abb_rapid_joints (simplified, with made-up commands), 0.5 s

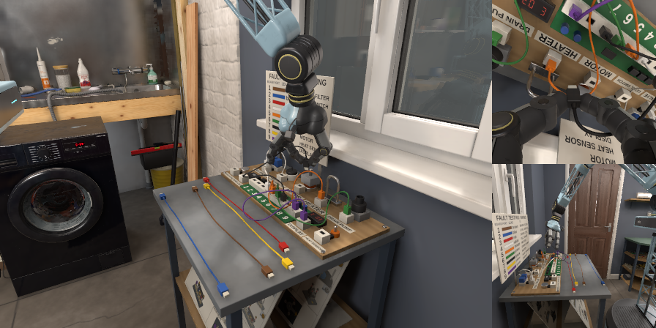R joints -7 54 -27 95 -113 -38 -5, 833 -84 161, 28 20 -94, -53 85 3, 9, tips 0 -18 175, 30 95 176, 0 15 177, -30 95 177. Torso joints 649. Base. Camera 354 -707 447, 40 84 -36, 90 -44 -2
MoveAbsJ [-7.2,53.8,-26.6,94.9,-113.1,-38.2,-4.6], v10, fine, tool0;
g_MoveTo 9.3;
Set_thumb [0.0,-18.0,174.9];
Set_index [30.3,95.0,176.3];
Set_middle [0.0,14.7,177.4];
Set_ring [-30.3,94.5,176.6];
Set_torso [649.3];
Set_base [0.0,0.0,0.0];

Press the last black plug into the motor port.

MoveAbsJ [-17.7,57.2,-30.8,93.5,-108.5,-31.2,21.6], v200, fine, tool0;
g_MoveTo 0.0;
Set_thumb [0.0,1.5,165.7];
Set_index [30.3,95.3,176.1];
Set_middle [0.0,-16.6,160.8];
Set_ring [-30.3,94.3,176.7];
